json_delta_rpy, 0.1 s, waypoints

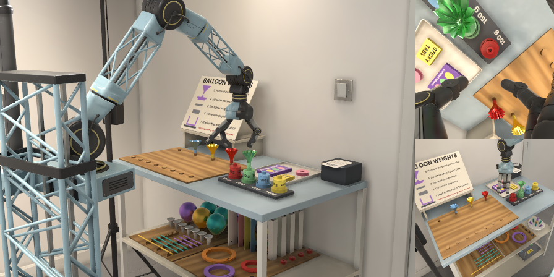R 691 -209 142, 0 0 -100, -45 89 0, 62, tips 0 -44 169, 30 125 157, 0 42 171, -30 125 157. Camera -1036 -1296 584, 79 57 -20, 58 -81 -1

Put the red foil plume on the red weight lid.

{"arm": {"position": {"x": 42.8, "y": 50.8, "z": -41.7}, "rotation": {"roll": 0.0, "pitch": -0.4, "yaw": 0.2}, "thumb": {"thumb_x": 0.0, "thumb_y": 0.1, "thumb_z": -0.3}, "index": {"index_x": 0.0, "index_y": -1.4, "index_z": 1.6}, "middle": {"middle_x": 0.0, "middle_y": -0.7, "middle_z": -0.6}, "ring": {"ring_x": 0.0, "ring_y": -0.4, "ring_z": 0.2}}}
